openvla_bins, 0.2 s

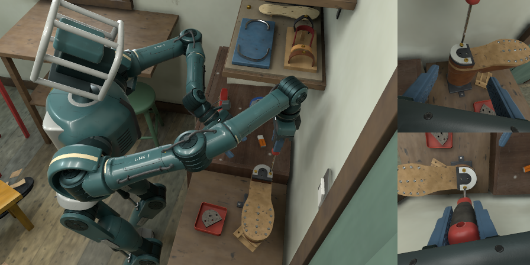R 236 32 1050, -3 67 74, 3 -74 67, 32. L 126 45 1159, 68 72 13, -56 63 -54, 76. Base. Camera 1186, 0 -65 -76

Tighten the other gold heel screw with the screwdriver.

128 128 127 128 123 121 0 128 128 128 128 128 128 177 128 128 128
